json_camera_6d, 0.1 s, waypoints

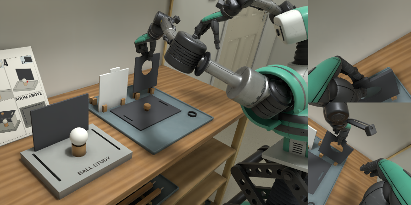R 208 -244 1148, -12 88 47, -67 -42 61, 96, tips 15 -12 123, 21 106 124, 4 106 125, -13 107 122, -28 104 102. L -29 -201 1260, 0 81 58, 73 40 -56, 0, tips 15 -38 124, 23 -53 126, 9 -53 125, -10 -40 59, -21 -40 54. Base. Camera 1395, 12 -88 -47
{"right": {"position": [0.208, -0.244, 1.148], "rotation": [-0.730, 0.240, -0.640, -0.673, -0.418, 0.611], "gripper": 0.096, "thumb": [0.015, -0.012, 0.123], "index": [0.021, 0.106, 0.124], "middle": [0.004, 0.106, 0.125], "ring": [-0.013, 0.107, 0.122], "little": [-0.028, 0.104, 0.102]}, "left": {"position": [-0.029, -0.201, 1.260], "rotation": [0.686, -0.425, 0.590, 0.728, 0.399, -0.558], "gripper": 0.000, "thumb": [0.015, -0.038, 0.124], "index": [0.023, -0.053, 0.126], "middle": [0.009, -0.053, 0.125], "ring": [-0.010, -0.040, 0.059], "little": [-0.021, -0.040, 0.054]}, "base": [0.000, 0.000, 0.000]}

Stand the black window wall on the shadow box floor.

{"right": {"position": [0.208, -0.244, 1.148], "rotation": [-0.730, 0.240, -0.640, -0.673, -0.418, 0.610], "gripper": 0.096, "thumb": [0.015, -0.012, 0.123], "index": [0.021, 0.106, 0.124], "middle": [0.004, 0.106, 0.125], "ring": [-0.013, 0.107, 0.122], "little": [-0.028, 0.104, 0.102]}, "left": {"position": [-0.028, -0.209, 1.256], "rotation": [0.685, -0.421, 0.595, 0.729, 0.391, -0.562], "gripper": 0.000, "thumb": [0.019, -0.070, 0.109], "index": [0.020, -0.037, 0.119], "middle": [0.005, -0.038, 0.117], "ring": [-0.010, -0.041, 0.058], "little": [-0.021, -0.041, 0.052]}, "base": [0.000, 0.000, 0.000]}
